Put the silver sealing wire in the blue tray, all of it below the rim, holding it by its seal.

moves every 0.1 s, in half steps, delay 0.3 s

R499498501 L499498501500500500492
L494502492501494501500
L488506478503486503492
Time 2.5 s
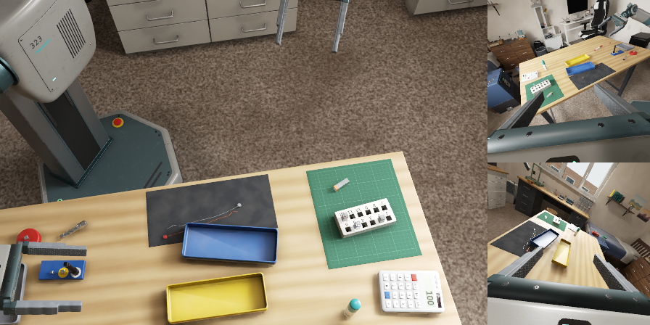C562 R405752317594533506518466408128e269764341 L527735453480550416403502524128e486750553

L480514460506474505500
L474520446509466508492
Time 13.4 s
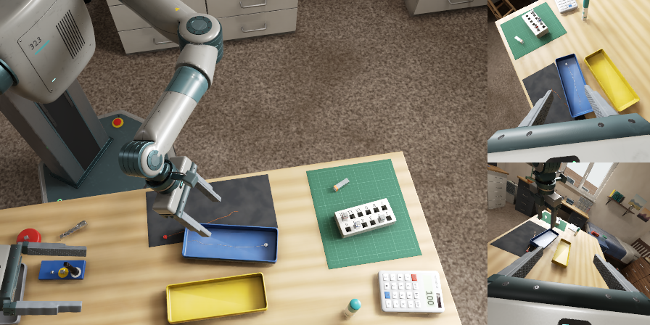C562 R405752317594533506518466408128e269764341 L467774358544589489476500403080e464719447

hold
hold
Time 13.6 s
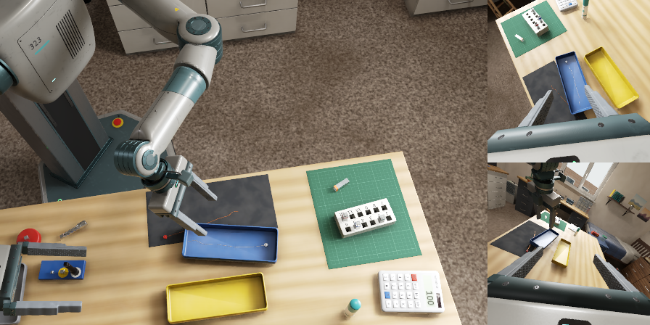C562 R405752317594533506518466408128e269764341 L466774359544589489476500403080e464719447

hold
hold
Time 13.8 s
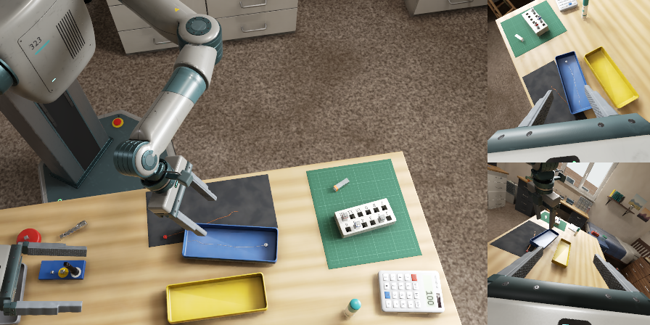C562 R405752317594533506518466408128e269764341 L466774359544589489476500403080e464719446

hold
L499496504
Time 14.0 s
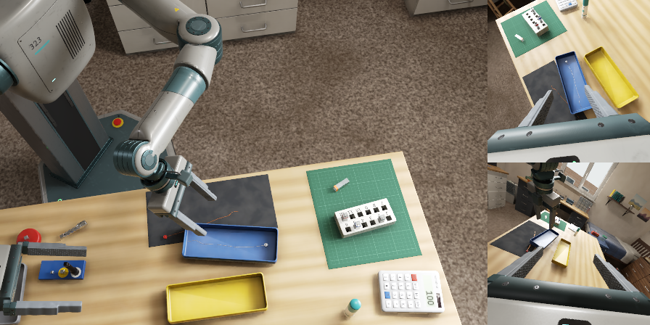C562 R405752317594533506518466408128e269764341 L466774359544589489476500403080e464719446

hold
hold
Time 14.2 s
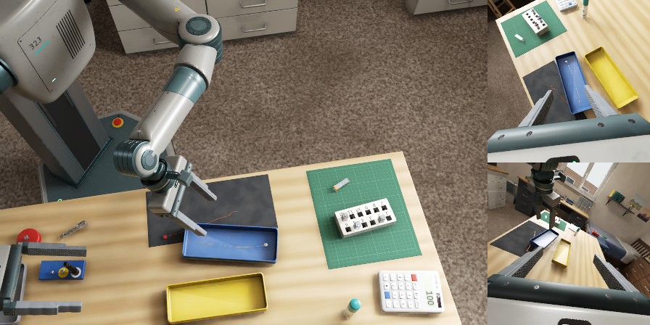C562 R405752317594533506518466408128e269764341 L466774359544589489476500403080e464719446

hold
hold
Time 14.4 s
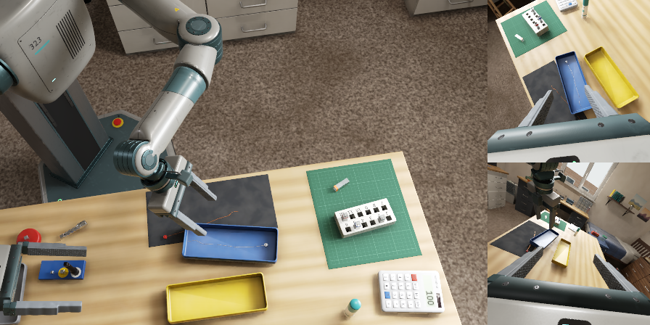C562 R405752317594533506518466408128e269764341 L466774359544589489476500403080e464718447

done
